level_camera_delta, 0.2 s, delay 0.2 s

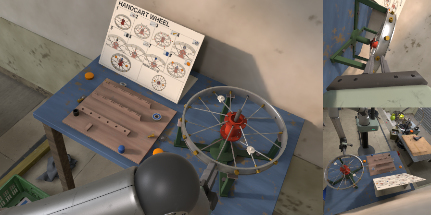R 213 788 467, 46 0 89, -38 -90 20, 19. Camera 916, 6 75 66, 100 -9 0

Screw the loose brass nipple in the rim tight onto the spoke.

R500500502493500485500
